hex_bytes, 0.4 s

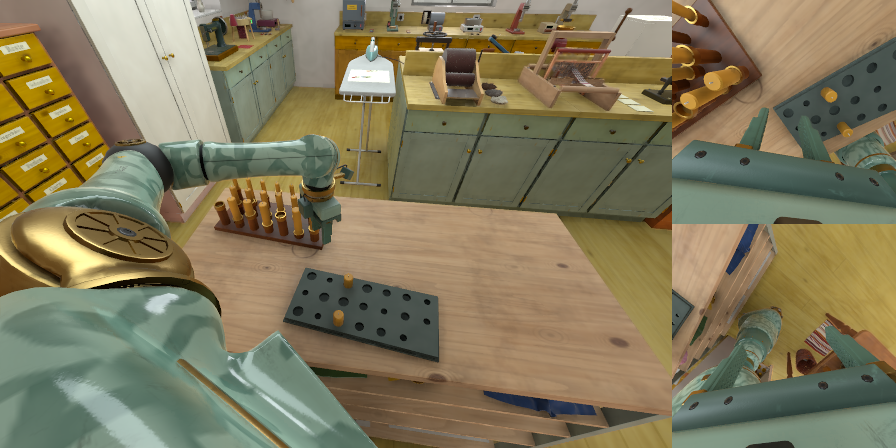R 444 245 -117, -1 100 0, 70 1 -71, 110. L -36 468 453, 0 100 2, 51 1 -86, 42. Base. Camera 613, 0 70 72, 100 0 0

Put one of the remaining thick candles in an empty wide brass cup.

8008008008008008000006BBC6F92D8008008009D5800800800
